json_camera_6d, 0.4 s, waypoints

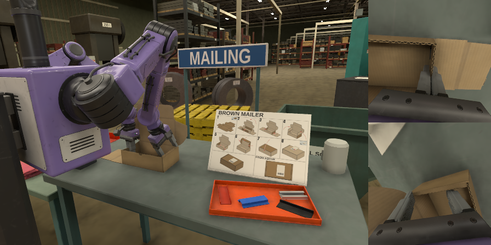R -69 127 1063, 36 75 56, -58 65 -49, 72. L -262 150 1166, 5 96 27, -82 -12 56, 6. Base. Camera 476, -4 -96 -27
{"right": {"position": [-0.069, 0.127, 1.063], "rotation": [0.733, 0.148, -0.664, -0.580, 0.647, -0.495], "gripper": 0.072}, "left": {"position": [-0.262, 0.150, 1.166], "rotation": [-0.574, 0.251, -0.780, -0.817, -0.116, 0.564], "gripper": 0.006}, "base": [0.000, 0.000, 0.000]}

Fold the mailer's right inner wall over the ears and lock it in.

{"right": {"position": [-0.062, 0.140, 1.069], "rotation": [0.761, 0.133, -0.635, -0.547, 0.656, -0.519], "gripper": 0.072}, "left": {"position": [-0.263, 0.161, 1.172], "rotation": [-0.574, 0.242, -0.783, -0.818, -0.118, 0.563], "gripper": 0.000}, "base": [0.000, 0.000, 0.000]}
